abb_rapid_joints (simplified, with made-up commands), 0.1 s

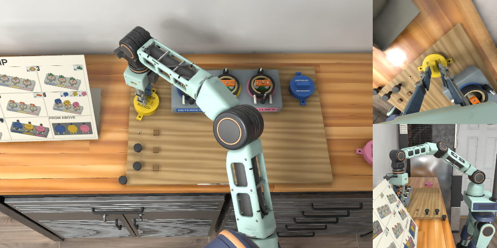R joints -6 53 49 60 -38 81 -18, 576 300 81, 0 0 -100, 91 -41 0, 26. Torso joints 441. Base. Camera -56 187 1239, 42 -1 -91, -1 -100 1
MoveAbsJ [-5.8,52.8,49.3,60.4,-37.7,81.4,-18.0], v10, fine, tool0;
g_MoveTo 26.4;
Set_torso [440.6];
Set_base [0.0,0.0,0.0];

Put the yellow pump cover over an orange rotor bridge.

MoveAbsJ [-5.7,53.3,48.9,61.2,-37.9,80.1,-17.9], v80, fine, tool0;
